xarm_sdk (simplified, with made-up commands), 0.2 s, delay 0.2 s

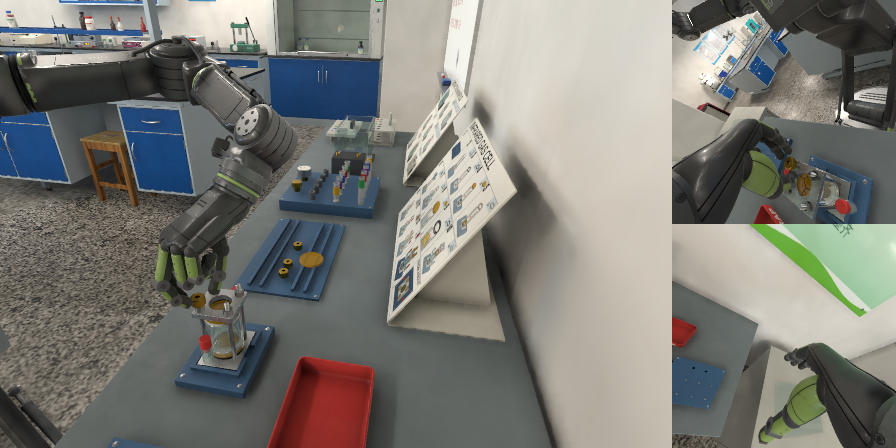R 502 -147 423, 0 0 -100, 100 0 0, 96, tips 15 -12 123, 21 106 124, 4 106 125, -13 107 122, -28 104 102. L 446 236 140, 6 -13 -99, 41 91 -10, 25, tips 15 -26 125, 24 -67 126, 6 -67 125, -10 -40 66, -22 -39 60. Base. Camera 787 -55 467, -38 79 -48, 90 44 1
right.set_servo_cartesian([501.8, -147.4, 423.2, -179.9, 0.1, 90.0])
right.set_gripper_position(850)
right.move_thumb(14.9, -12.0, 123.1)
right.move_index(21.1, 105.6, 124.2)
right.move_middle(3.9, 106.3, 125.3)
right.move_ring(-12.5, 106.7, 121.6)
right.move_little(-28.1, 104.4, 102.2)
left.set_servo_cartesian([445.8, 235.6, 140.1, -174.5, 6.4, 156.2])
left.set_gripper_position(222)
left.move_thumb(15.3, -26.4, 124.5)
left.move_index(23.6, -66.5, 125.5)
left.move_middle(6.2, -66.5, 125.5)
left.move_ring(-9.8, -40.0, 66.0)
left.move_little(-21.6, -39.3, 59.7)
base.move(0.0, 0.0, 0.0)

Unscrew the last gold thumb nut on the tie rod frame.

right.set_servo_cartesian([501.9, -148.4, 423.1, -179.8, -0.1, 90.0])
left.set_servo_cartesian([446.9, 233.8, 136.5, -175.1, 6.3, 104.6])
left.set_gripper_position(212)
left.move_thumb(15.4, -27.9, 124.5)
left.move_index(23.6, -65.0, 125.5)
left.move_middle(6.2, -65.0, 125.5)
left.move_ring(-9.8, -40.0, 65.8)
left.move_little(-21.5, -39.3, 59.7)
base.move(0.0, -0.1, 0.0)
